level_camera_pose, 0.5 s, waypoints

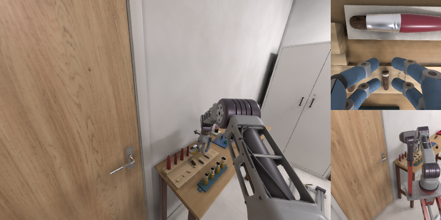R 285 575 682, 1 100 0, 76 0 64, 18, tips 18 -17 147, 18 17 147, -18 17 147, -18 -17 147. Base. Camera 617, 0 34 94, 100 0 0
R571644420501600500576500564018t500500500i500500500m500500500r500500500 B500500500

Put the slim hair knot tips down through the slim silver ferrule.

R571649420500600500576500565013t500503500i500497500m500496500r500504500
